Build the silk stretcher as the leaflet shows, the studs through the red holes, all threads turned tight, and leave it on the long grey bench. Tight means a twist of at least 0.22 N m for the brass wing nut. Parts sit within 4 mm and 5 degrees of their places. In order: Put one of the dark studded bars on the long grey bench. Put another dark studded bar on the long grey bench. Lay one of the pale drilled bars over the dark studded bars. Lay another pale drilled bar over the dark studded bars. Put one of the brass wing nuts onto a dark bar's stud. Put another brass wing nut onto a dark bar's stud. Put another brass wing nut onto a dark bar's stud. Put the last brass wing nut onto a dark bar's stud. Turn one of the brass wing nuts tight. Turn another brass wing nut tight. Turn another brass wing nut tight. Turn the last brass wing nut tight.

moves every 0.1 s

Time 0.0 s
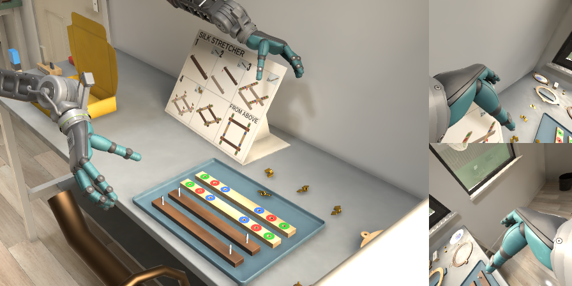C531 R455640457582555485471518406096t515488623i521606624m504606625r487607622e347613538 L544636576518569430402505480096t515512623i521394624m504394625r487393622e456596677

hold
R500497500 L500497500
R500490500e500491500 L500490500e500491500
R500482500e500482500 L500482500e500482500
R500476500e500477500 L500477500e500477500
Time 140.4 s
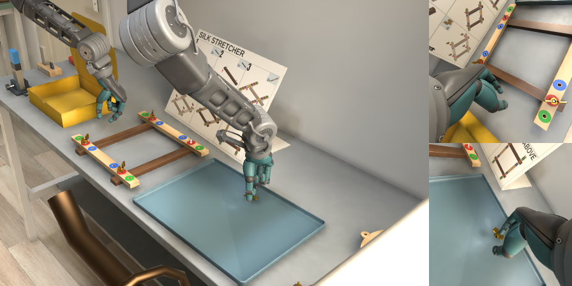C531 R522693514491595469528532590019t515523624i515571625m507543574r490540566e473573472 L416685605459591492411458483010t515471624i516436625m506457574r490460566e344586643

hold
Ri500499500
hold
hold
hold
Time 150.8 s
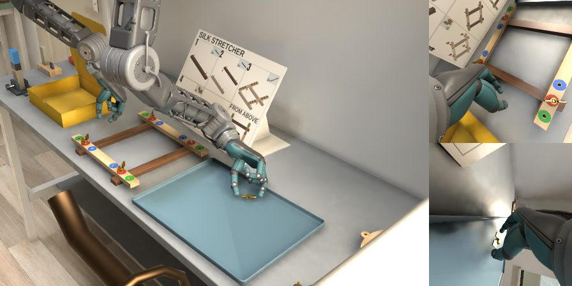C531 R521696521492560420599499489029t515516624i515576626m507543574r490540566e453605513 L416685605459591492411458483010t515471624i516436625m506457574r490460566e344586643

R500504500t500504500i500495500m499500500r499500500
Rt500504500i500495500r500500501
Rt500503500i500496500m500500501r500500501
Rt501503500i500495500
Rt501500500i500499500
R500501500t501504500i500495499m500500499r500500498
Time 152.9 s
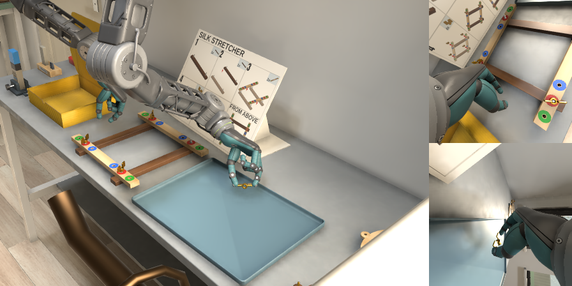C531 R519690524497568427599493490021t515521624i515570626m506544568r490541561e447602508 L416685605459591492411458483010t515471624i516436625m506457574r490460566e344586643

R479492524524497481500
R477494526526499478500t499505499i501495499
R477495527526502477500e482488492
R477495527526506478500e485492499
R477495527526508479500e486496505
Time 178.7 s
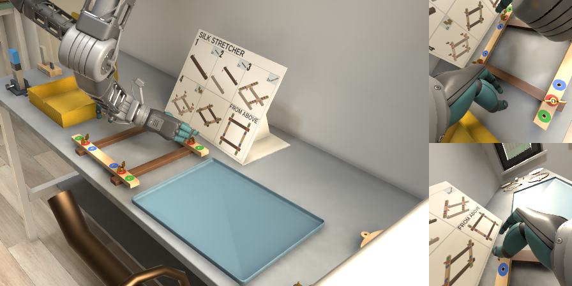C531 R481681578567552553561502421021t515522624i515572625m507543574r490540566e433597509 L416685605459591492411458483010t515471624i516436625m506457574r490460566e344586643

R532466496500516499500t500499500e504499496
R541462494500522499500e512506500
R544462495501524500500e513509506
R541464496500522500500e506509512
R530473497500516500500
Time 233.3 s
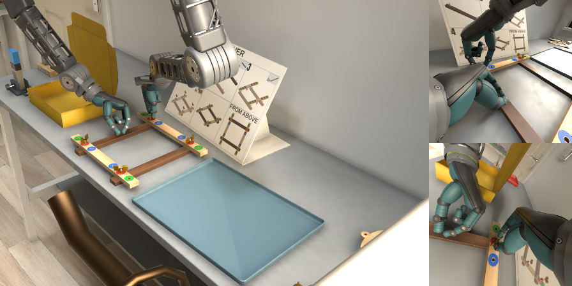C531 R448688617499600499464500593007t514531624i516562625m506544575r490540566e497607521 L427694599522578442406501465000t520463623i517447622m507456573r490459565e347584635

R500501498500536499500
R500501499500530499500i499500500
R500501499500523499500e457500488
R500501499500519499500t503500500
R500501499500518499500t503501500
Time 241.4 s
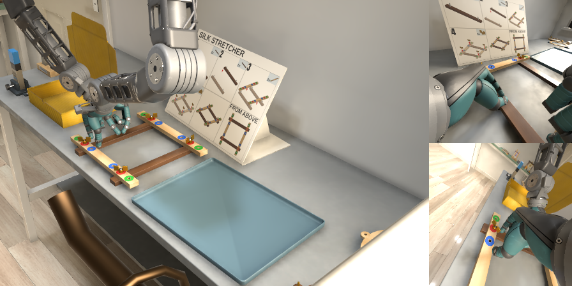C531 R411687572500600500445500584025t515521624i514578626m506543574r490540566e480599491 L427694599522578442406501465000t520463623i517447622m507456573r490459565e347584635

R488501485i500493499
R480500493i501493499
R477500500i501494499
R478500508i501496500
R483500514i501500500
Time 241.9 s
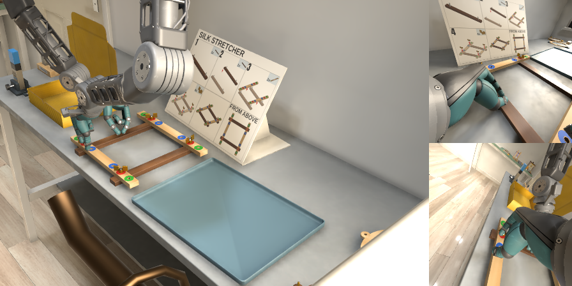C531 R403687570500600500445500584019t515521624i515567625m506543574r490540566e473599491 L427694599522578442406501465000t520463623i517447622m507456573r490459565e347584635

R494500519i501503501
R504500519i500506501
R514500515i499507501
R519499509i499507501
R523500500
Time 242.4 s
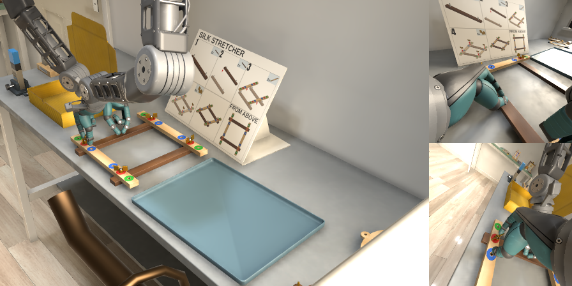C531 R406687577500600500445500584022t515521624i516573626m506543574r490540566e474601495 L427694599522578442406501465000t520463623i517447622m507456573r490459565e347584635

R522500492i499502500
R515501484
R506500482i499496499
R494500482i500494499
R486500486i500494499
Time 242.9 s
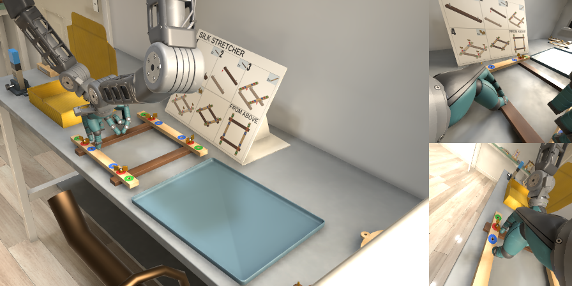C531 R411687570500600500445500584024t515521624i514577625m506543574r490540566e478598490 L427694599522578442406501465000t520463623i517447622m507456573r490459565e347584635

R480500494i501494500
R477500502i501495500
R479500509i501496500e487508511
R485500515i501500500
R496500520i500503501
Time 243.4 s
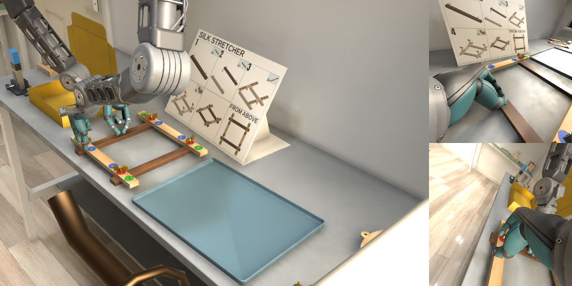C531 R402687571500600500445500584019t515521624i515566624m506543574r490540566e471600492 L427694599522578442406501465000t520463623i517447622m507456573r490459565e347584635

R505500519i500506501
R514500514i499507501
R520500508i499507501
R523500500i498507501
R522500491
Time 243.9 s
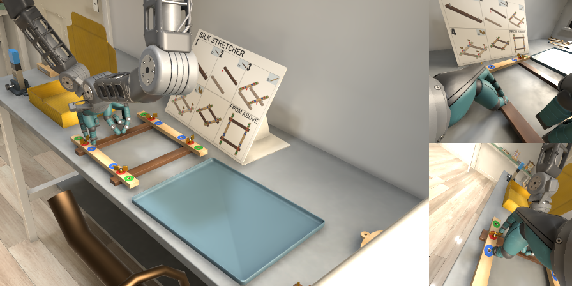C531 R408687576500600500445500584024t515521624i515576626m506543574r490540566e476601495 L427694599522578442406501465000t520463623i517447622m507456573r490459565e347584635

R514500483
R505501482i500496499
R493501483i500494499
R485500487i501493499
R479500495i501493499
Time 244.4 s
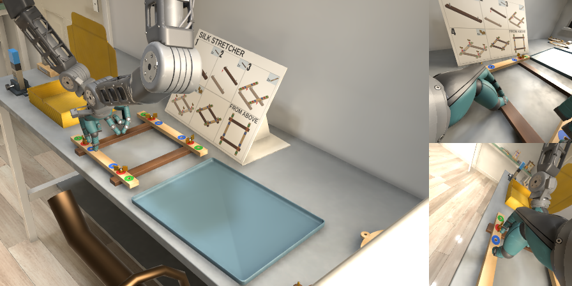C531 R409688569500600500445500584024t515521624i514576625m506543574r490540566e477597489 L427694599522578442406501465000t520463623i517447622m507456573r490459565e347584635

R477500503i502494499
R480500511i501496500
R486500517i501501501
R496500519i500504501
R506500518i500507501
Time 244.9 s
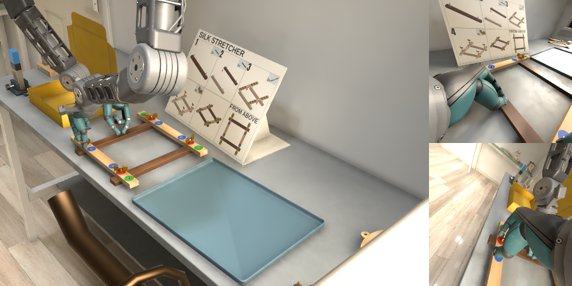C531 R401688574500600500445500584018t515521624i516566624m506543574r490540566e470600493 L427694599522578442406501465000t520463623i517447622m507456573r490459565e347584635

R516500512i499508501
R518499506i499507501
R508500502i498506501
R495500501
R492500500i499499500
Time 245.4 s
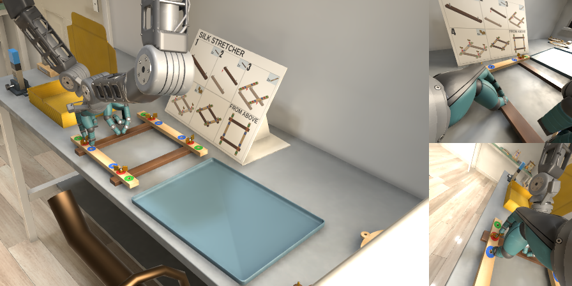C531 R405688576500600500445500584023t515521624i515576626m506543574r490540566e473601495 L427694599522578442406501465000t520463623i517447622m507456573r490459565e347584635

Ri500497500
R500500501
hold
hold
hold
R498500503t500504500i500494500
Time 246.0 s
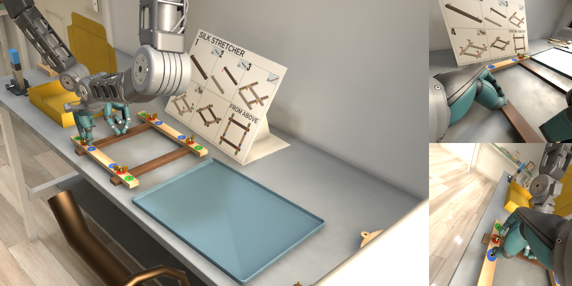C531 R404688576500600500445500584022t515521624i515573626m506543574r490540566e472601495 L427694599522578442406501465000t520463623i517447622m507456573r490459565e347584635

R496501506t500510500i500493500
R497501505i500493499
Rt500504500i500494499
hold
Rt501509497i502488497m500500498r500500498
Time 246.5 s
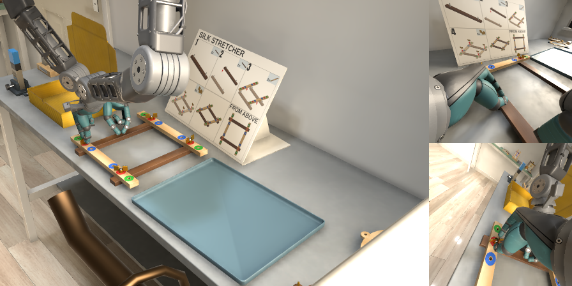C531 R403688578500600500445500584009t515530624i515564625m506543574r490540566e471602496 L427694599522578442406501465000t520463623i517447622m507456573r490459565e347584635

Rt500504499i500497499m500500499r500500499
Rt501512497i502490497m500500498r500500498
Rt500498501i500502501m500500501r500500501
R500500499500502500500t501505499i501495499m500500499r500500499e500500500
R500500500500511500500t500501499i500497499m500500497r500500497
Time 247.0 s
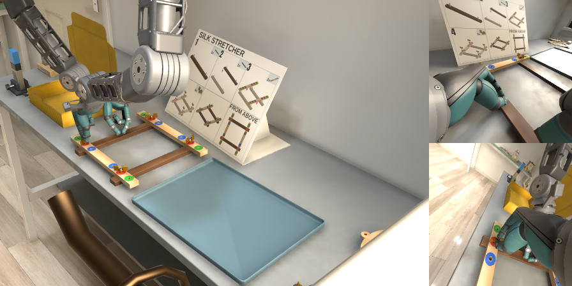C531 R403688578500600500446500584000t516537623i517557624m506543573r490540565e471602496 L427694599522578442406501465000t520463623i517447622m507456573r490459565e347584635

R500500500500522500500t500502500i500497500
R499500499500530500500t500499501i500500501m500500497r500500497
R500500498500534499500t501499501i499502501m500500497r500501497e439474483
R500501498500536499500t502499501i499503501r500501499
R500501498500536499500t503499500i499503500m500500499e452479501
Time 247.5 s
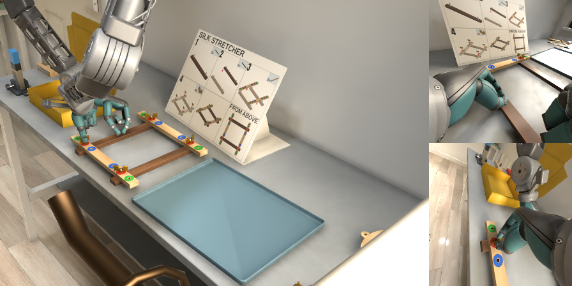C531 R403688579499600500496500600000t513535624i516557625m506544568r490541560e445591488 L427694599522578442406501465000t520463623i517447622m507456573r490459565e347584635

R499500499500530499500t503499500m500500502r500500502
R500500500501523499500t503499500i499502500r500499502
R500500500501519500500m500500503r500499502
R499500500500518500500t502499501i499503501r500500502
R499500501500518500500m500500502r500500502
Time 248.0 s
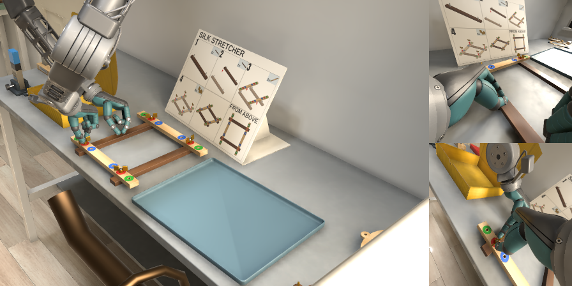C531 R402688578500600500539500592004t512533624i516559625m507544571r490540563e434588492 L427694599522578442406501465000t520463623i517447622m507456573r490459565e347584635

R499500500500518500500
R499500500500518500500t504500500
R499501500500518500500m500500501r500500501
R500501501500519500500e491502513
R500500501500519500500e495505514
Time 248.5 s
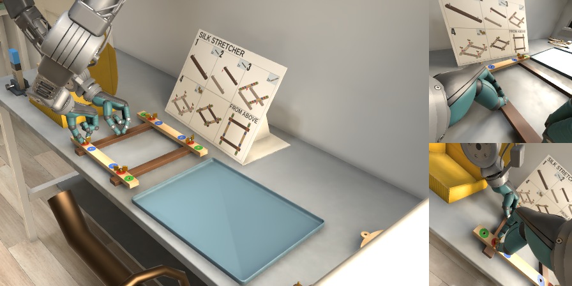C531 R402688579500600501564500577005t510532624i516561625m507543572r490540564e428587497 L427694599522578442406501465000t520463623i517447622m507456573r490459565e347584635

R500500501499518500500
R500500501499518500500
R499500501500518500500
R500500500500517500500
R500500500500511500500
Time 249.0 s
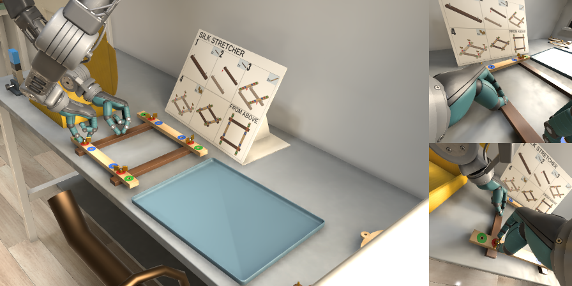C531 R403688579500600500587500549005t509532624i516560625m507543573r490541565e424588504 L427694599522578442406501465000t520463623i517447622m507456573r490459565e347584635

hold
hold
R500501500500507500500
R500500500500514500500
R500500500500516500500
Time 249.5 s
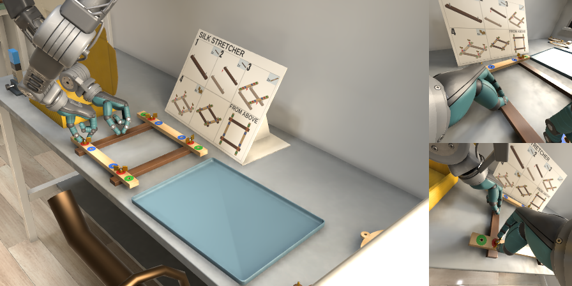C531 R403688579500600501593500538005t508532624i516560625m507543573r490541565e421587507 L427694599522578442406501465000t520463623i517447622m507456573r490459565e347584635

R500500500499516501500
R500500500499516501500e495502514
R500500500500516500500e500506513
R500500500500516500500e502507513
R500500500500516500500e501506513
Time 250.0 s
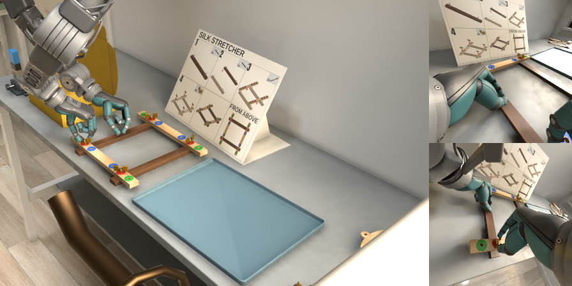C531 R403688579500600501599500511006t506532623i516561625m507544573r490541565e420589514 L427694599522578442406501465000t520463623i517447622m507456573r490459565e347584635

R500500500500510500500
hold
R500501499499501500500
hold
hold
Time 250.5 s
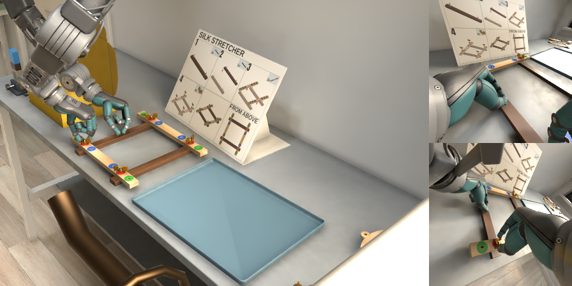C531 R403688579500600500600500502005t506532623i516561625m507544573r490541565e420589516 L427694599522578442406501465000t520463623i517447622m507456573r490459565e347584635

hold
hold
R500500499500490500500t509500501i499501500
R500500499500479500500t509498501i499503500m500500501r500500501 L497508500
R501500500500477500500t508497501i499504500 L497502500t495507501i498489503
R501499501500481500500t506494500i499507500 L498495500t495509501i498488503r500501501
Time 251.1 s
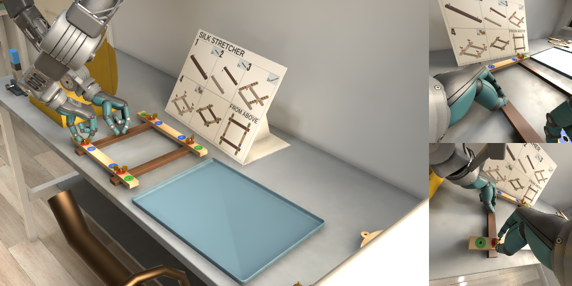C531 R403688579500600500596500529009t511530624i516563625m507544574r490540566e424591510 L427694599522579442406500465002t518466623i516442624m507456574r490459565e347583635

R500492501500489500500t506482500i499520500 L499489500t496509502i498488503m500500501
R502484500t505480500i500521500 L500482500t498501501i499498501
R509480496t503484499i500511500 L498473501i500501500
R520481491t500497500i500501500 L497465502t500505500i500495500
R535484484t499503500i500497500 L497458503t500515500i500485500
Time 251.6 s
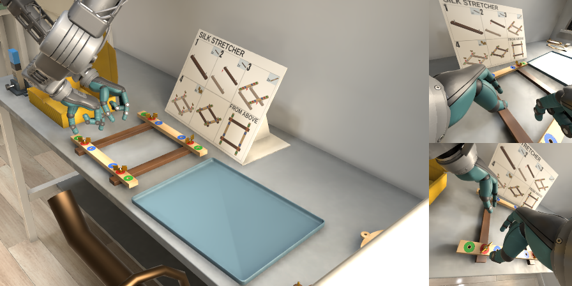C531 R409679576500600500594500535037t516511624i515581625m507544574r490541566e427588500 L426680600521579443406500465014t515473625i515433626m507456574r490460566e340575638

R545487479 L497456504
R547489478 L498466503
R544490480t499501500 L499479502
R544490480e529493472 L499488501i500499500e497493508
R549489478 Le499497508
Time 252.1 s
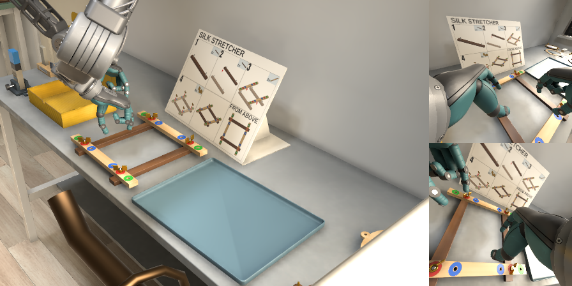C531 R433673565499600500594501535033t515514624i515580625m507544574r490541566e440584483 L425666601521579442406500465032t515485625i515421626m507456574r490460566e334564644

R553488477 L500499500
R552488476
R544489479
R531492486
R518496492
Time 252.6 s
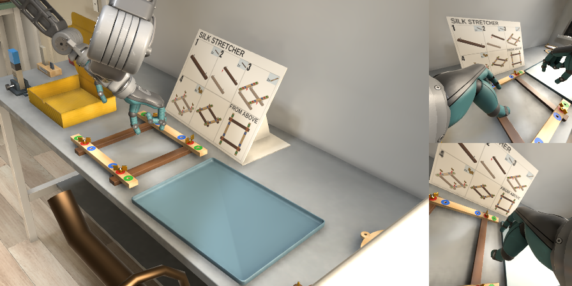C531 R455667555500600500594500535033t515514624i515580625m507544574r490541566e457576470 L425666601522579442406500465032t515485625i515421626m507456574r490460566e334564645

R508499497
hold
hold
hold
hold
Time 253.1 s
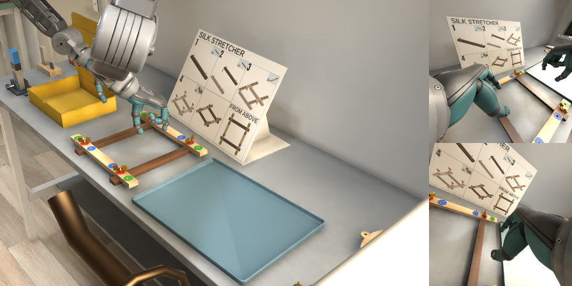C531 R457667554500600500594500535033t515514624i515580625m507544574r490541566e459576469 L425666601521579442406500465032t515485625i515421626m507456574r490460566e334564644

hold
hold
hold
